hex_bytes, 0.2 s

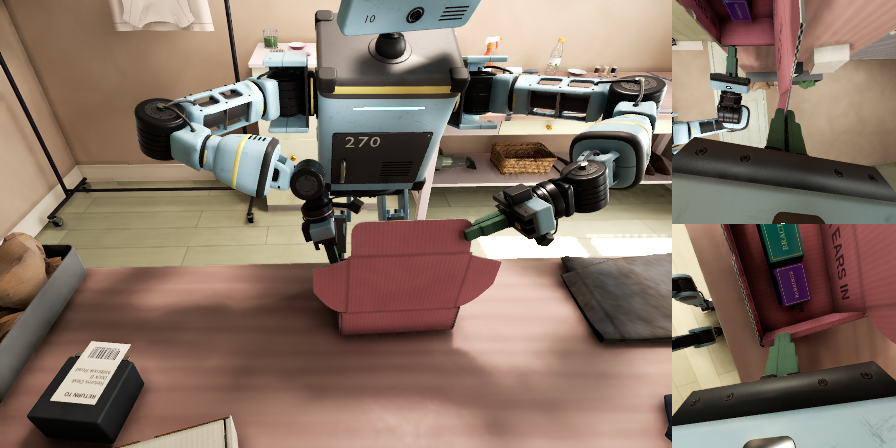R 7 599 634, 28 94 -20, 3 -21 -98, 0. L 242 419 527, -92 36 -17, 8 -27 -96, 2. Base. Camera 687, 1 61 79, 100 -1 0

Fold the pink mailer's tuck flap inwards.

800800800800800800FFF80F78A8016D07F1AE6FFF800800800
